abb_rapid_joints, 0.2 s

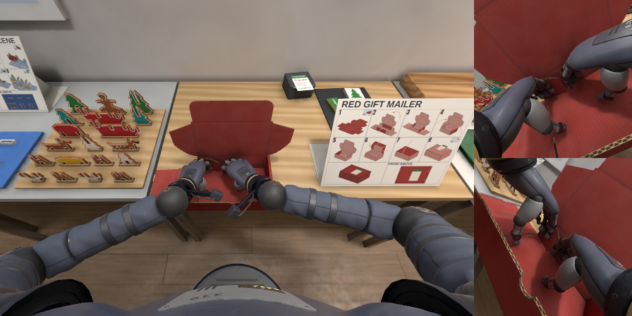R joints 35 32 -79 109 -7 -46 60, 458 21 829, 29 21 -93, 76 55 36, 53, tips 15 13 123, 21 80 125, 4 80 125, -13 80 122, -27 83 109. L joints 18 40 -60 120 -10 -62 75, 453 102 835, 24 -18 -96, -97 2 -24, 70, tips 15 -4 124, 21 -89 125, 4 -89 125, -12 -90 121, -27 -89 109. Torso joints 748. Base. Head 0 56. Camera 120 0 1448, 57 0 -82, 0 -100 0
T_ROB_R: MoveAbsJ [34.7,31.9,-79.2,109.1,-7.5,-45.6,60.5], vmax, fine, tool0;
T_ROB_R: g_MoveTo 52.6;
T_ROB_R: Set_thumb [15.0,12.7,123.4];
T_ROB_R: Set_index [20.9,80.2,125.2];
T_ROB_R: Set_middle [4.2,80.4,125.3];
T_ROB_R: Set_ring [-12.8,80.4,121.6];
T_ROB_R: Set_little [-27.3,82.7,109.2];
T_ROB_L: MoveAbsJ [17.5,40.4,-59.9,119.6,-9.7,-62.1,75.4], vmax, fine, tool0;
T_ROB_L: g_MoveTo 70.1;
T_ROB_L: Set_thumb [15.2,-3.8,124.2];
T_ROB_L: Set_index [21.2,-89.1,125.4];
T_ROB_L: Set_middle [4.0,-88.8,125.5];
T_ROB_L: Set_ring [-12.2,-90.1,121.4];
T_ROB_L: Set_little [-27.0,-89.4,109.1];
Set_torso [747.9];
Set_base [0.0,0.0,0.0];
Set_head [0.0,55.5];

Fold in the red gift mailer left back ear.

T_ROB_R: MoveAbsJ [34.1,31.8,-79.1,108.0,-8.7,-44.4,61.0], vmax, fine, tool0;
T_ROB_R: g_MoveTo 53.8;
T_ROB_R: Set_thumb [13.9,11.2,124.4];
T_ROB_R: Set_middle [4.2,80.0,125.3];
T_ROB_R: Set_ring [-12.7,80.5,121.6];
T_ROB_L: MoveAbsJ [17.7,40.7,-59.7,119.5,-9.2,-61.7,75.4], vmax, fine, tool0;
T_ROB_L: g_MoveTo 73.4;
T_ROB_L: Set_thumb [15.3,-2.4,124.2];
T_ROB_L: Set_index [21.2,-91.2,125.4];
T_ROB_L: Set_middle [4.0,-93.8,124.4];
T_ROB_L: Set_ring [-12.2,-91.7,121.4];
T_ROB_L: Set_little [-27.8,-93.0,107.7];
